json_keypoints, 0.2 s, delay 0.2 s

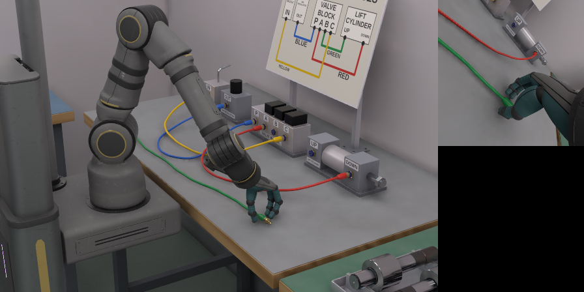R 310 -231 872, 0 0 -100, 100 5 0, 27, tips 12 19 105, 20 59 105, 5 59 105. Base. Camera -464 -1398 1617, 46 80 -38, 87 -50 -1
{"arm": {"points": [310.7, -230.9, 992.4, 286.5, -232.5, 872.5, 333.9, -230.1, 872.3], "thumb": [12.4, 19.5, 104.9], "index": [19.9, 59.5, 105.1], "middle": [5.5, 59.4, 105.4]}, "base": [0.0, 0.0, 0.000]}

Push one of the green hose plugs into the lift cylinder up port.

{"arm": {"points": [310.5, -231.2, 991.4, 294.3, -232.3, 871.5, 325.8, -230.7, 871.3], "thumb": [12.4, 28.4, 105.0], "index": [20.0, 50.8, 106.0], "middle": [5.5, 50.3, 105.5]}, "base": [-0.1, 0.0, 0.000]}
